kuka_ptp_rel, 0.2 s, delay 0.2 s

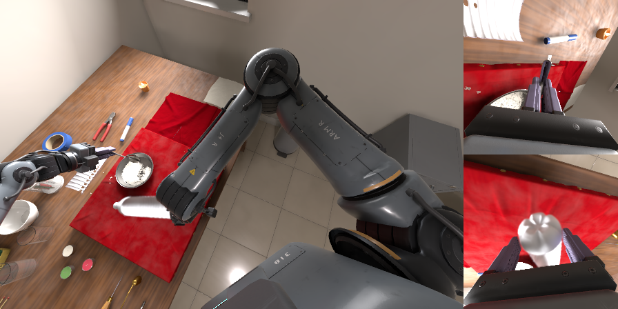R joints 97 0 -107 116 -59 -20 144, 325 121 840, 20 32 -93, -85 53 0, 81. L joints 84 46 -101 66 -40 23 -23, 677 284 839, 36 -53 -77, 50 -60 63, 10. Torso joints 328. Base. Camera 208 -28 1436, 31 -18 -93, -51 -86 0

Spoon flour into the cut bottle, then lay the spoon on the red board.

R: GRIP(79.9)
L: PTP_REL {A1 -2.67, A2 0.62, A3 1.36, A4 0.31, A5 5.61, A6 2.21, A7 -3.57}
L: GRIP(0.0)
